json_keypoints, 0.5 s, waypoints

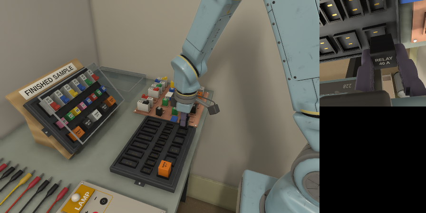R 389 -183 918, 0 0 -100, 2 -100 0, 27. Base. Camera 265 350 1351, 30 -77 -57, -93 -37 1
{"arm": {"points": [389.5, -182.5, 1038.1, 388.9, -159.5, 918.1, 389.7, -206.0, 918.2]}, "base": [0.0, 0.0, 0.000]}

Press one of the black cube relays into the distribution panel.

{"arm": {"points": [387.1, -73.0, 1044.1, 386.6, -53.0, 924.2, 387.6, -91.7, 924.0]}}
